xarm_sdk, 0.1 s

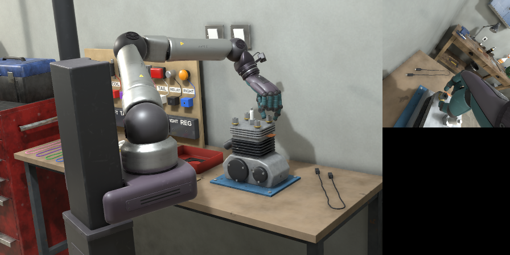R 559 123 1019, -1 1 -100, 24 -97 -1, 15, tips 15 26 124, 15 68 125, 6 43 72, -10 40 63, -21 39 57. Base. Camera -523 -1169 1451, 50 82 -26, 84 -54 -7
arm.set_servo_cartesian([558.5, 123.4, 1019.2, -179.5, 0.2, 13.9])
arm.set_gripper_position(133)
arm.move_thumb(15.1, 25.7, 124.0)
arm.move_index(15.4, 68.3, 125.2)
arm.move_middle(6.5, 43.2, 72.4)
arm.move_ring(-9.7, 40.4, 62.6)
arm.move_little(-21.3, 39.1, 57.0)
base.move(0.0, 0.0, 0.0)

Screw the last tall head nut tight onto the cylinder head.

arm.set_servo_cartesian([558.0, 123.0, 1018.5, -180.0, 0.1, 47.9])
arm.move_thumb(15.2, 25.7, 124.0)
arm.move_index(15.3, 68.4, 125.0)
arm.move_middle(6.5, 43.2, 74.4)
arm.move_ring(-9.7, 40.4, 64.4)
arm.move_little(-21.3, 39.2, 58.0)
base.move(-0.1, 0.1, 0.0)
